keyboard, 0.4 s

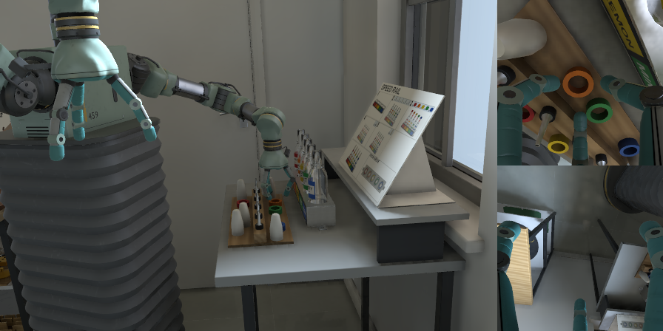R -246 116 640, 0 100 0, 34 0 94, 142, tips 0 -82 147, 71 41 147, -71 41 147. L 56 462 1314, 0 100 0, 100 0 -9, 55, tips 0 36 147, 31 -18 147, -31 -18 147. Base. Camera 516, -2 27 96, 100 7 0

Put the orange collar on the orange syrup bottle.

L> a2 f27 w3 x2 thumb 0 -2 0 index -2 0 0 middle 2 1 0
